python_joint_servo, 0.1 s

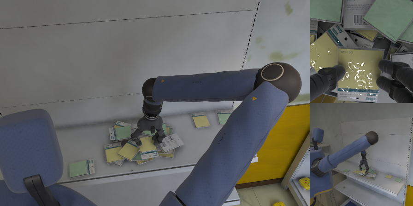R joints 123 24 -119 123 -55 15 -121, 620 -7 87, 2 13 -99, 62 -78 -9, 52, tips 0 -38 176, 15 37 178, -15 37 178. Torso joints 878. Base. Camera -138 -337 1082, 69 27 -67, 35 -94 -1
arm.servo_j([2.145, 0.423, -2.073, 2.145, -0.959, 0.268, -2.104])
arm.gripper.move(0.052)
arm.move_thumb(0.000, -0.038, 0.176)
arm.move_index(0.015, 0.037, 0.178)
arm.move_middle(-0.015, 0.037, 0.178)
torso.move(0.878)
base.move(0.000, 0.000, 0.000)

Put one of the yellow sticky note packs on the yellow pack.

arm.servo_j([2.148, 0.438, -2.074, 2.122, -0.994, 0.264, -1.894])
arm.gripper.move(0.037)
arm.move_thumb(0.000, -0.030, 0.174)
arm.move_index(0.015, 0.031, 0.177)
arm.move_middle(-0.015, 0.030, 0.177)
torso.move(0.880)
